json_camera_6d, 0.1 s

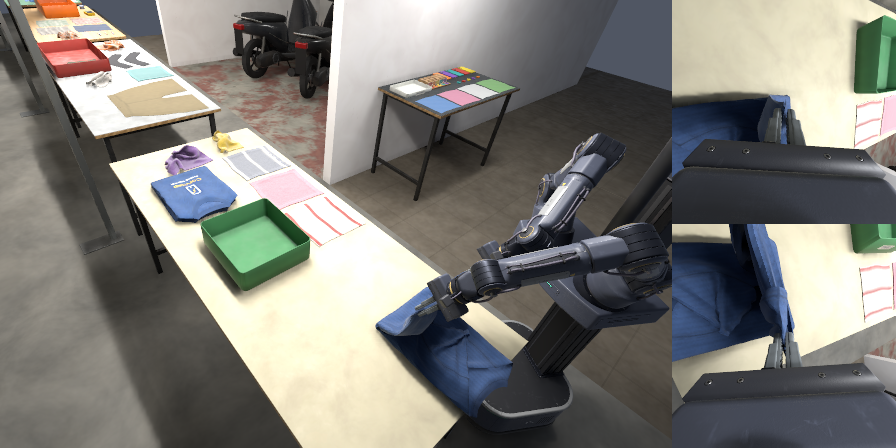R 418 157 1148, -57 50 66, -42 -86 29, 4. L 239 240 1027, -56 50 66, -42 -86 30, 7. Base. Camera 1045, 8 -76 -64
{"right": {"position": [0.418, 0.157, 1.148], "rotation": [-0.710, 0.109, -0.696, -0.418, -0.860, 0.292], "gripper": 0.004}, "left": {"position": [0.239, 0.240, 1.027], "rotation": [-0.715, 0.106, -0.691, -0.417, -0.858, 0.300], "gripper": 0.007}, "base": [0.000, 0.000, 0.000]}

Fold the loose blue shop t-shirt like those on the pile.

{"right": {"position": [0.430, 0.185, 1.149], "rotation": [-0.708, 0.109, -0.698, -0.401, -0.875, 0.270], "gripper": 0.000}, "left": {"position": [0.251, 0.269, 1.028], "rotation": [-0.714, 0.110, -0.692, -0.399, -0.876, 0.272], "gripper": 0.006}, "base": [0.000, 0.000, 0.000]}
